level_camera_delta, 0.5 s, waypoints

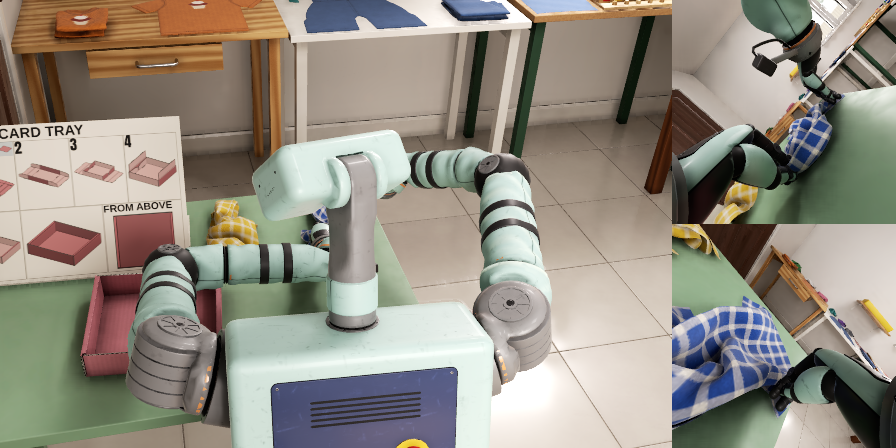R 94 961 1414, -1 100 3, -30 -3 95, 0, tips 11 49 101, 18 38 104, 4 32 102. L -7 949 1268, -13 87 48, 21 50 -84, 0, tips 11 -36 104, 19 -40 105, 4 -36 103. Base. Camera 972, 2 57 82, 100 -3 0

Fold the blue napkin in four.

R501479496t507525482i497479487m501495497 L499480497t507465477i495524484m501510493
